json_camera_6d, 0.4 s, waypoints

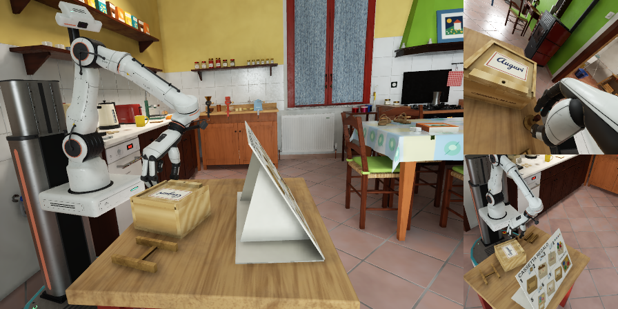R -233 108 923, 5 97 24, -72 20 -66, 29, tips 21 41 177, 34 91 178, 9 91 177, -14 57 94, -30 56 84. Base. Camera 1122, -6 -97 -23
{"arm": {"position": [-0.233, 0.108, 0.923], "rotation": [0.689, 0.140, -0.711, -0.723, 0.196, -0.662], "gripper": 0.029, "thumb": [0.021, 0.041, 0.177], "index": [0.034, 0.091, 0.178], "middle": [0.009, 0.091, 0.177], "ring": [-0.014, 0.057, 0.094], "little": [-0.030, 0.056, 0.084]}, "base": [0.000, 0.000, 0.000]}

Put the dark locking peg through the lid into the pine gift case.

{"arm": {"position": [-0.233, 0.108, 0.923], "rotation": [0.689, 0.140, -0.711, -0.723, 0.197, -0.662], "gripper": 0.012, "thumb": [0.022, 0.049, 0.177], "index": [0.034, 0.080, 0.178], "middle": [0.009, 0.082, 0.178], "ring": [-0.014, 0.057, 0.094], "little": [-0.030, 0.056, 0.084]}, "base": [0.000, 0.000, 0.000]}
